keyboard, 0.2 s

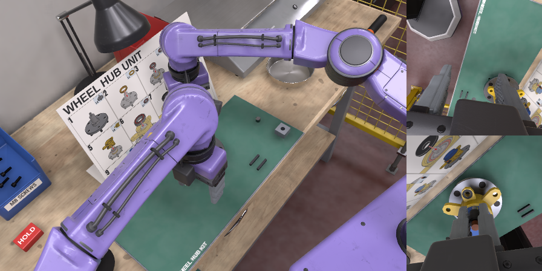R -81 720 626, 1 100 -1, 94 -1 35, 15. L -50 631 357, 0 100 0, -83 0 55, 63. Base. Camera 888, -6 80 60, 100 7 0

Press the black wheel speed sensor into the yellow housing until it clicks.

R> a4 f24 s1 x15
